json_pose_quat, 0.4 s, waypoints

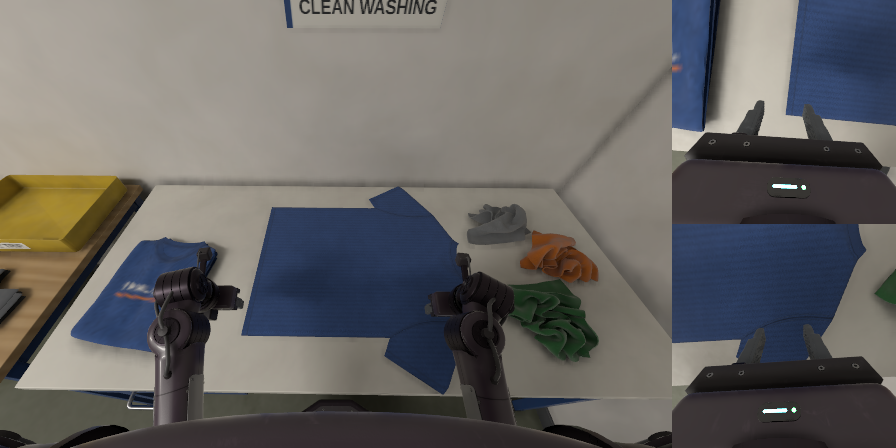R 376 -265 923, 26 0 -97, 1 -100 0, 55. L 390 276 924, 26 0 -97, 1 -100 0, 55. Base. Head 0 50. Camera 130 0 1551, 64 0 -77, 0 -100 0
{"right": {"position": [0.376, -0.265, 0.923], "rotation": [0.001, -0.991, -0.003, -0.131], "gripper": 0.055}, "left": {"position": [0.390, 0.276, 0.924], "rotation": [0.001, 0.992, 0.004, 0.130], "gripper": 0.055}, "base": [0.000, 0.000, 0.000], "head": [-0.001, 0.871]}

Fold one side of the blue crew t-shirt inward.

{"right": {"position": [0.364, -0.264, 0.913], "rotation": [0.001, -0.990, -0.078, -0.120], "gripper": 0.043}, "left": {"position": [0.389, 0.272, 0.913], "rotation": [0.001, 0.990, 0.002, 0.139], "gripper": 0.045}}
